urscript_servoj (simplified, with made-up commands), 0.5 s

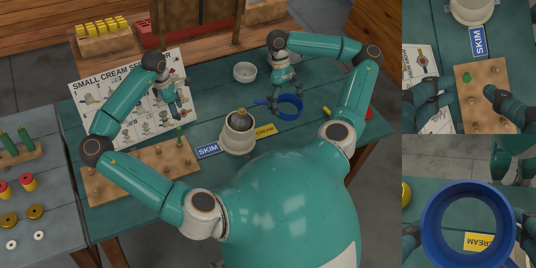R joints 109 87 -67 116 131 -110 -29, 330 -270 185, -50 -1 -87, -2 100 0, 97, tips 0 -59 146, 12 55 147, -12 55 147. L joints 111 60 -55 99 -69 97 -131, 477 93 208, -9 -24 -97, -94 35 0, 34, tips 0 26 145, 12 -25 146, -12 -25 146. Torso joints 394. Base. Camera -264 448 1174, 51 -31 -80, -50 -87 2
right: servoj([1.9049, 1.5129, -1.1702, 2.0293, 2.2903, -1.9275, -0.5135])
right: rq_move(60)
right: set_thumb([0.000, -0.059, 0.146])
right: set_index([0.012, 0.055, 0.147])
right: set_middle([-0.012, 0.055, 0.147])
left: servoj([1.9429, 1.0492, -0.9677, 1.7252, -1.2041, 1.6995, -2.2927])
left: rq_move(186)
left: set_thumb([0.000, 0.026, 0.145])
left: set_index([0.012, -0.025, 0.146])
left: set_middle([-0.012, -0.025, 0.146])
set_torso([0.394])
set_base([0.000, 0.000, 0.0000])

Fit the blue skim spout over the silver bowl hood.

right: servoj([2.2820, 1.2068, -1.4129, 1.8360, 2.3670, -2.0111, -0.7059])
right: rq_move(90)
right: set_thumb([0.000, -0.045, 0.146])
right: set_index([0.012, 0.043, 0.147])
right: set_middle([-0.012, 0.044, 0.147])
left: servoj([1.9449, 1.0494, -0.9665, 1.7244, -1.2033, 1.7005, -2.2924])
left: rq_move(185)
left: set_middle([-0.012, -0.026, 0.146])
set_base([0.000, 0.000, -0.0003])
